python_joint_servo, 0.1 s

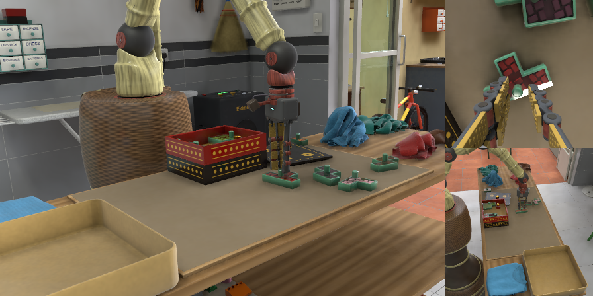R joints 16 30 36 77 0 37 -66, 623 -165 64, -1 0 -100, 77 -64 -1, 27. Torso joints 273. Base. Camera 1042 -1245 398, -47 85 -24, 88 47 -4
arm.servo_j([0.273, 0.516, 0.634, 1.352, 0.003, 0.641, -1.153])
arm.gripper.move(0.027)
torso.move(0.273)
base.move(0.000, 0.000, 0.000)

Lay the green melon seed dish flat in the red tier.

arm.servo_j([0.274, 0.524, 0.640, 1.350, 0.003, 0.625, -1.154])
